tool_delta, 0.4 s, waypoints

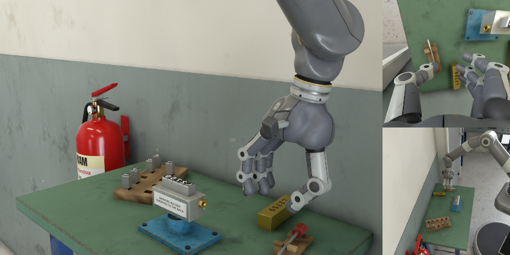R 154 274 653, -18 98 12, -66 -21 73, 41, tips 0 -31 176, 30 44 178, 0 33 178, -30 44 178. Camera 377, 0 23 97, 100 0 0

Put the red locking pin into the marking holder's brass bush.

R482467523501506474499t500500500i500500500m500500500r500500500
